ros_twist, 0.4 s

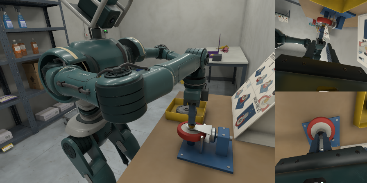R 427 -46 114, -1 0 -100, -4 100 0, 12. L 389 168 165, 13 -97 -23, 99 14 -3, 34. Base. Camera 500 -570 419, -44 83 -35, 89 44 -7

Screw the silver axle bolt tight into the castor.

right_twist: {linear: {x: 0.000, y: 0.001, z: 0.000}, angular: {x: 0.00, y: 0.00, z: -2.18}}
right_gripper: {position: 0.000}
left_twist: {linear: {x: 0.000, y: 0.000, z: 0.000}, angular: {x: 0.00, y: 0.00, z: 0.00}}
left_gripper: {position: 0.034}
cmd_vel: {linear: {x: 0.000, y: 0.000}, angular: {z: 0.000}}
